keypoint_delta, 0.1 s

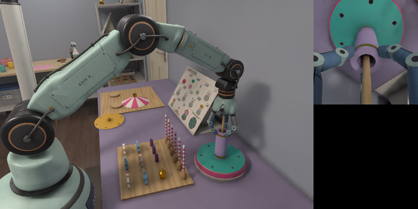R 240 449 685, 0 100 -1, -51 1 86, 40, tips 0 -27 146, 23 14 146, -26 15 146. Base. Camera 616, -2 42 91, 100 5 0

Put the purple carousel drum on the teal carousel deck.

R500501500497500504502500496t500499500i501501500m499500500 B500500500
